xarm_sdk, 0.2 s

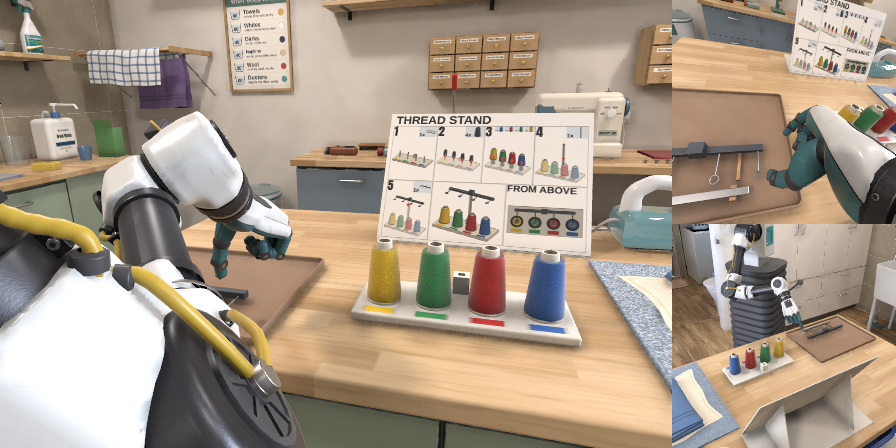R 461 -412 92, 37 19 -91, 56 -83 5, 38, tips 15 10 124, 15 83 125, 6 43 74, -10 40 66, -22 39 60. Base. Camera -147 -407 317, 94 -22 -28, -23 -97 -2
arm.set_servo_cartesian([461.3, -412.5, 91.9, 177.0, -24.3, 35.0])
arm.set_gripper_position(337)
arm.move_thumb(14.5, 10.1, 124.3)
arm.move_index(14.7, 83.1, 125.0)
arm.move_middle(6.4, 43.3, 73.9)
arm.move_ring(-10.0, 39.9, 65.9)
arm.move_little(-21.6, 39.4, 59.7)
base.move(0.0, 0.0, 0.0)

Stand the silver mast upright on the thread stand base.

arm.set_servo_cartesian([465.7, -377.9, 82.0, 178.3, -22.6, 44.5])
arm.move_thumb(14.7, 9.5, 124.4)
arm.move_index(14.7, 83.4, 125.0)
arm.move_middle(6.4, 43.8, 73.3)
arm.move_ring(-10.0, 39.9, 66.0)
arm.move_little(-21.5, 39.5, 59.7)
